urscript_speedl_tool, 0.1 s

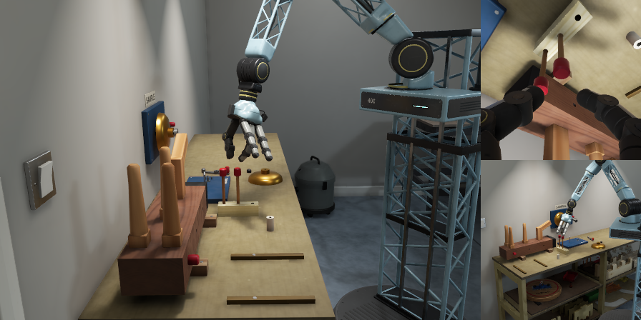R -20 338 1371, -22 95 -22, 63 -3 -77, 36, tips 0 -31 175, 30 122 159, 0 28 178, -30 124 157. Camera 1411, -1 25 97, 100 2 0

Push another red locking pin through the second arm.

speedl(in_tool([0.001, 0.003, 0.006, -0.05, -0.03, 0.03]), a=5)
rq_move(195)
set_thumb([0.000, 0.000, 0.000])
set_index([0.000, 0.000, 0.000])
set_middle([0.000, 0.000, 0.000])
set_ring([0.000, 0.000, 0.000])
